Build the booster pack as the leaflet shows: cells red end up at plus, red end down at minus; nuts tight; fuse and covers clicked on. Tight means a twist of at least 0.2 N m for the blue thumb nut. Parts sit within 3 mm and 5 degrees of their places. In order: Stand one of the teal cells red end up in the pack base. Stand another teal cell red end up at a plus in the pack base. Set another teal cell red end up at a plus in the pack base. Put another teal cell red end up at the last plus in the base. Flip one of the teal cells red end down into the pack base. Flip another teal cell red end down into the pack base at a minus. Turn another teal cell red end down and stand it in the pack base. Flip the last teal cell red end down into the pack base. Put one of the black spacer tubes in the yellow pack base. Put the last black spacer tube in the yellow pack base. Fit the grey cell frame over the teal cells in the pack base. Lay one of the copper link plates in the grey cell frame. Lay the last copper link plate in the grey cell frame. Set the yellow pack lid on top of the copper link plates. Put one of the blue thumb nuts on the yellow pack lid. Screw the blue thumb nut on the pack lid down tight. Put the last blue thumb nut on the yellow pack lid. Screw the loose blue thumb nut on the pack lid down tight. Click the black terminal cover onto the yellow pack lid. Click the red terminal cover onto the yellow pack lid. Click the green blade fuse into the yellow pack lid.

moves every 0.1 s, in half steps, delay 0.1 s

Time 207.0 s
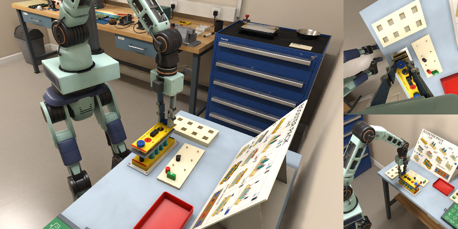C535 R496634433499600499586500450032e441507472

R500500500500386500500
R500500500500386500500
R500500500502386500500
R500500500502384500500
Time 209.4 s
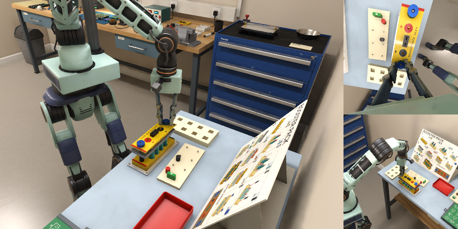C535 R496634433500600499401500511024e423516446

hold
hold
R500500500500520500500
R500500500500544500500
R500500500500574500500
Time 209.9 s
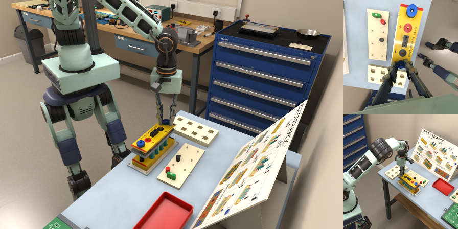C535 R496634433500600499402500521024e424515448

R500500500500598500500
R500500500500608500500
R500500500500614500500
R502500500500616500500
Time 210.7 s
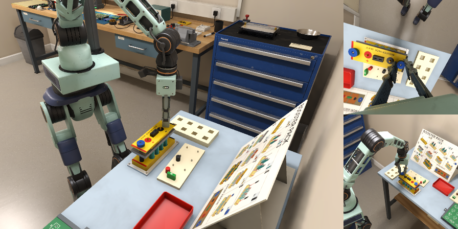C535 R496634433500600499525501597024e433509461

R500500500500614500500
R500500500500608500500
R500500498500596500500
R500500498500578500500
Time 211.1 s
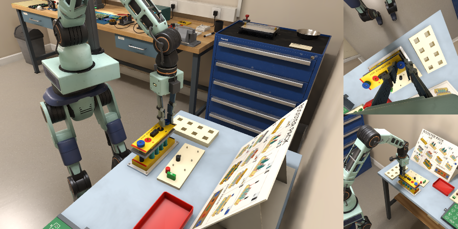C535 R496634433500600499588501547024e437508467

R500500500500560500500
R500500500500552500500
R500500500500550500500
R500500500500552500500
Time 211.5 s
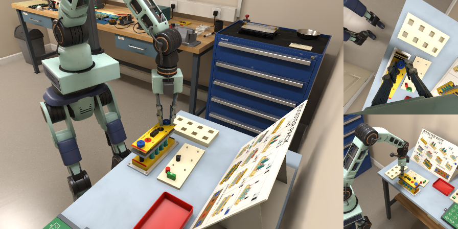C535 R496634433500600499600500503024e439507470

R500500500500552500500
R500500500500552500500e505500505
R500500500500550500500
R500500500500538500500
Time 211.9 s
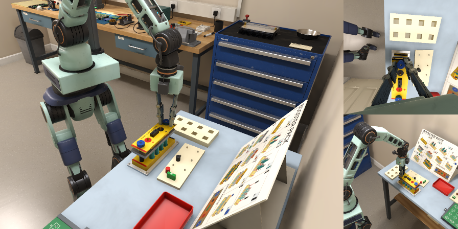C535 R496634433500600499594500465024e440507471

R500500500500526500500
R500500500500520500500
R500500500500518500500
R500500500500494500500
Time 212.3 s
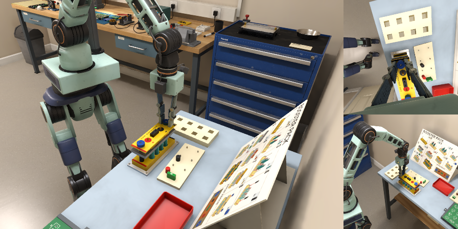C535 R496634433500600499585500448024e441507472

hold
hold
hold
hold
R500500500500510500500
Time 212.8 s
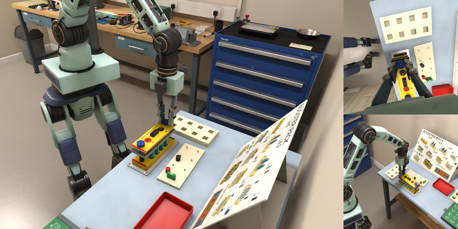C535 R496634433500600499587500451024e441507472

R500500500500524500500
R500500500500534500500
R500500500500540500500
R500500500500538500500
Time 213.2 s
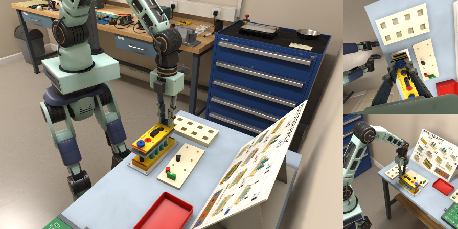C535 R496634433500600499577500436024e442507474

R500500500500530500500
R500500500500518500500
hold
hold
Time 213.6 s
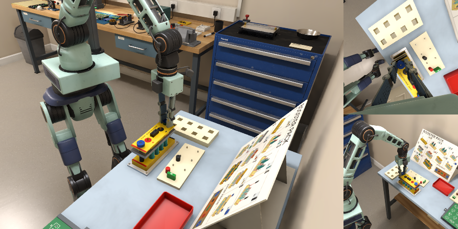C535 R496634433500600499564500424024e443507475

R500498500500510500500
R500498500500522500500
R500498500500528500500
R500498500500530500500
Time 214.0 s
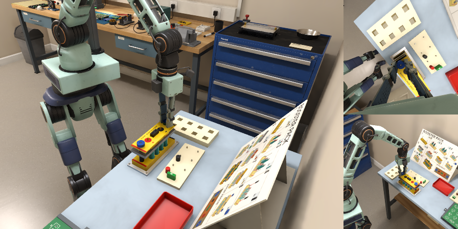C535 R496634433500600499556500417024e443507475

R500498500500530500500
R500498500500526500500
R500498500500516500500
hold
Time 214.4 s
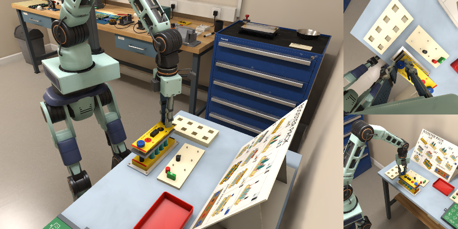C535 R496634433500600500541500409024e444507477

hold
hold
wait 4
R498498500500502500510
R498498500500502500508
